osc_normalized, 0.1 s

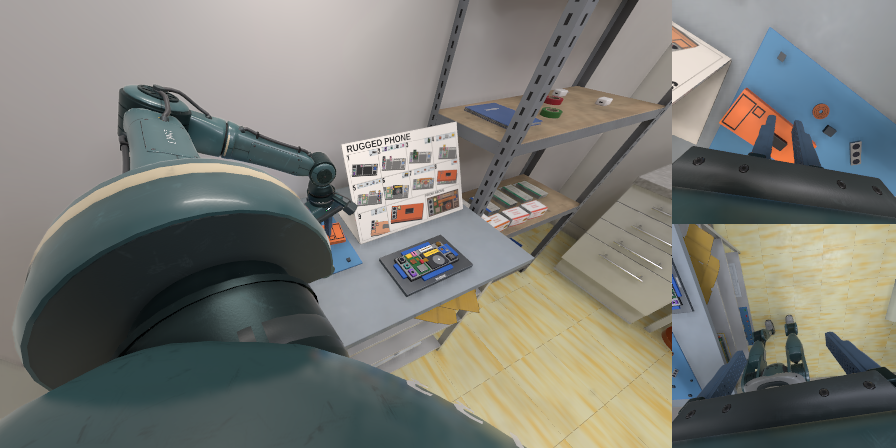R 328 -130 370, 0 0 -100, 0 -100 0, 110. L 299 503 71, 0 -1 -100, -98 -21 0, 24. Base. Head 58 43. Camera 73 70 563, 39 62 -68, 85 -53 0

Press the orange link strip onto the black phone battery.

[0.000, 0.000, 0.000, 0.000, 0.000, 0.000, -1.00, -0.035, 0.152, 0.000, 0.003, 0.006, 0.295, 0.57, 0.000, 0.000, 0.000, 0.000, 0.000]
